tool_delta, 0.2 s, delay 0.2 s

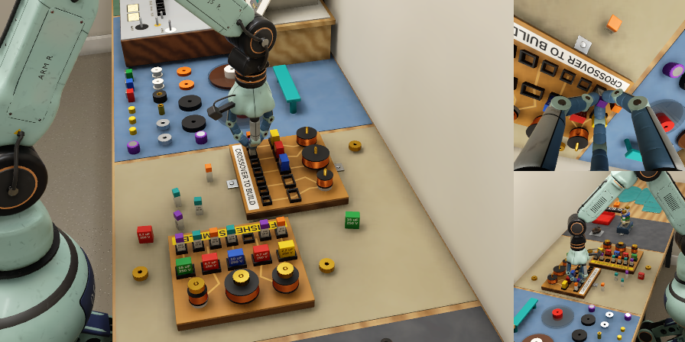R -46 750 1025, -4 100 4, -17 -5 98, 7, tips 0 -8 144, 11 7 146, -11 7 146. Base. Camera 809, -3 63 78, 100 5 0

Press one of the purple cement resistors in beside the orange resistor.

R500499514500500500493t500511494i476491485m522491486
